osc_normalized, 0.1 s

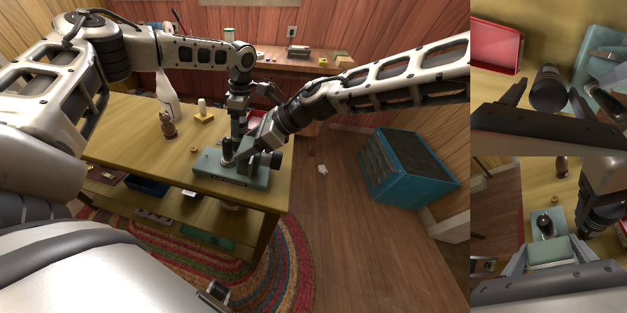R 417 164 1011, -11 67 -73, 99 16 0, 79. L 526 231 987, -1 0 -100, -98 -17 1, 81. Base. Head 27 45. Camera 112 37 1296, 63 32 -71, 45 -89 0

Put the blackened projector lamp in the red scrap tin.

[0.000, 0.000, 0.000, 0.000, 0.000, 0.000, -0.31, 0.000, 0.000, 0.031, 0.000, 0.000, 0.000, -0.47, 0.000, 0.000, 0.000, 0.000, 0.000]
